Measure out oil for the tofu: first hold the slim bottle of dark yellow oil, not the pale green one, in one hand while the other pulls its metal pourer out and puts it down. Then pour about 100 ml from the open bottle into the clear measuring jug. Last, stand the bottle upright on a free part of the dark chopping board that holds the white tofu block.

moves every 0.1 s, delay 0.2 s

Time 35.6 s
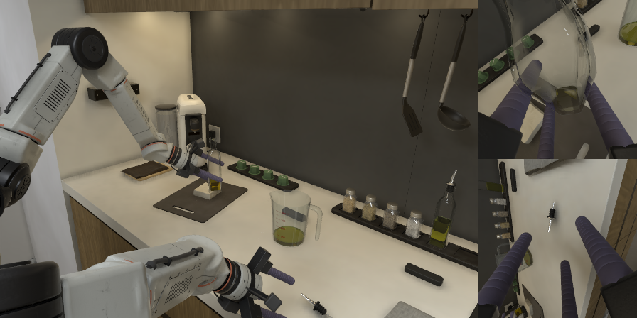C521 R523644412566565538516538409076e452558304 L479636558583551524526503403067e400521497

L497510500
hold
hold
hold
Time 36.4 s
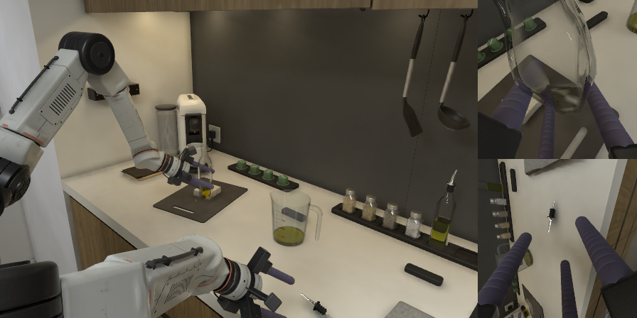C521 R523644412566565538516538409076e452558304 L475644559582552525529501404067e402526501

L499510499
L498507498
L498503498
hold
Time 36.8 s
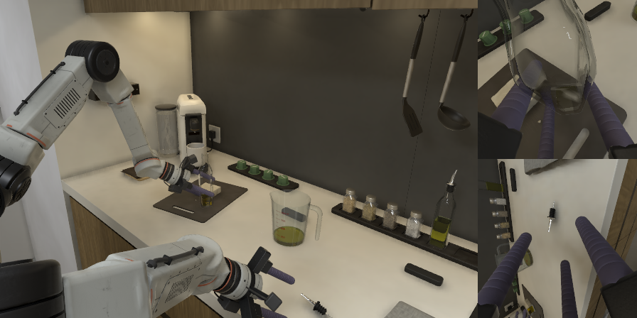C521 R523644412566565538516538409076e452558304 L475651559582551525529501404067e402530504

hold
hold
hold
L499498499
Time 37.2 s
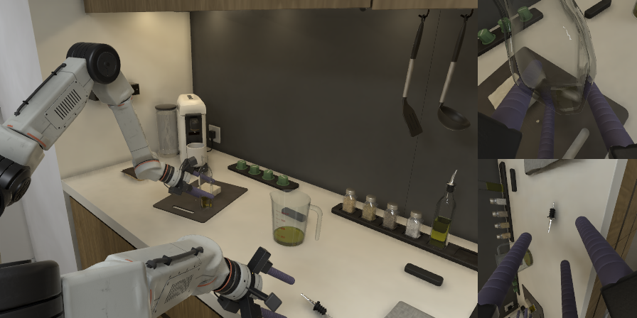C521 R523644412566565538516538409076e452558304 L475652559582551525529501404067e402530505

L499498500
hold
hold
hold
